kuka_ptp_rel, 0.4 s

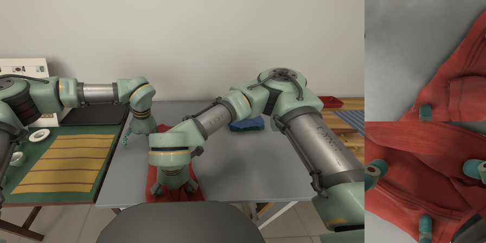R joints 97 7 -99 129 -132 103 87, 339 18 23, 20 0 -98, -98 -7 -20, 94, tips 0 -55 147, 48 28 146, -48 28 146. L joints 98 28 -104 99 -118 102 13, 502 139 20, 0 10 -100, 90 -43 -5, 142, tips 0 80 147, 69 -40 147, -69 -40 146. Torso joints 242. Base. Camera 109 -1 485, 75 -2 -67, -3 -100 0

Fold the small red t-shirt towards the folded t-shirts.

R: PTP_REL {A1 -0.11, A2 -0.16, A3 0.05, A4 1.47, A5 -0.78, A6 1.17, A7 2.80}
R: GRIP(94.7)
R: SET_index({index_x -0.1, index_y -0.5, index_z 1.1})
L: PTP_REL {A1 0.02, A2 -1.32, A3 -0.05, A4 -0.37, A5 0.27, A6 0.09, A7 -0.94}
L: GRIP(141.7)
